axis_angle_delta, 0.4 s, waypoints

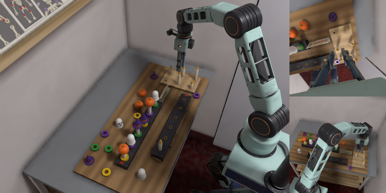R 498 -247 165, 0 1 -100, 13 -99 -1, 30. Base. Camera 90 715 1035, 38 -57 -73, -84 -54 -1

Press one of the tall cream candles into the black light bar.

position: 0.0 0.1 -0.4; rotation: -0.82 -0.58 -0.04 0.4
base: 0.0 0.0 0.0
